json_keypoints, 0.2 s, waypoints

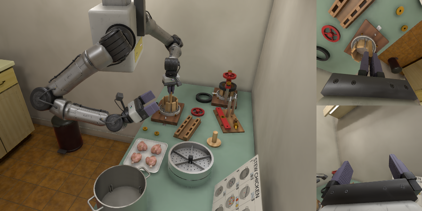R 199 -324 1256, 82 28 49, 28 -96 9, 94. L 248 140 1047, 0 0 -100, -94 -33 0, 8. Base. Camera 308 -1129 1757, -9 84 -54, 99 11 0
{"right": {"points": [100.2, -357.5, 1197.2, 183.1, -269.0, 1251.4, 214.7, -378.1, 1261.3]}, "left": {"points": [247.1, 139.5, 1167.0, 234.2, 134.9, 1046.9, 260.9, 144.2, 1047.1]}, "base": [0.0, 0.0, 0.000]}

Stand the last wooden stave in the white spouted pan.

{"right": {"points": [100.3, -357.4, 1197.2, 183.3, -269.0, 1251.5, 214.8, -378.2, 1261.4]}, "left": {"points": [219.4, 171.1, 1160.0, 210.1, 167.1, 1040.0, 227.9, 176.6, 1040.0]}}
